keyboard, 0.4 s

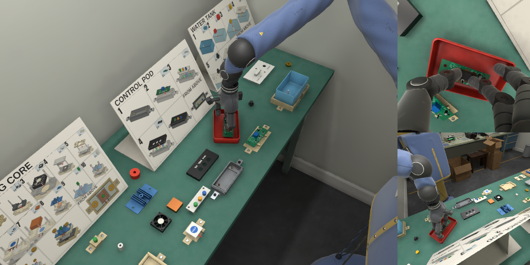R 111 1046 964, 0 100 0, -22 -1 98, 35, tips 0 -15 176, 15 66 178, -15 20 179. Camera 1888, 0 75 66, 100 0 0

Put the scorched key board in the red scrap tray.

> f13 x15
